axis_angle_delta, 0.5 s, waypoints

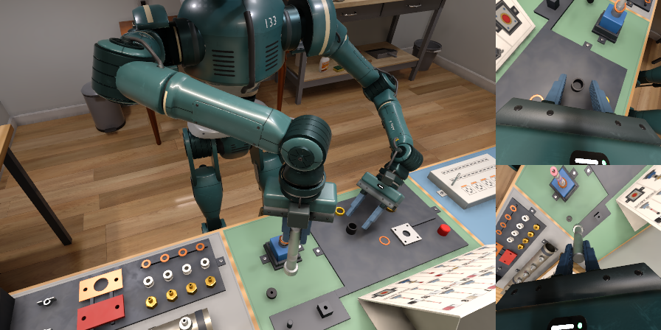R 559 -66 1072, 4 2 -100, 50 87 3, 19. L 447 208 859, 21 -68 -71, -96 -29 -1, 45. Base. Camera 829 -256 1539, -69 25 -68, 34 94 0

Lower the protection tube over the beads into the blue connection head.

right position: -7.6 3.6 6.0; rotation: 0.07 1.00 0.02 0.4; gripper: 0.0
left position: 0.0 0.0 0.0; rotation: -0.06 -0.46 -0.89 0.5
base: 0.0 0.0 0.0
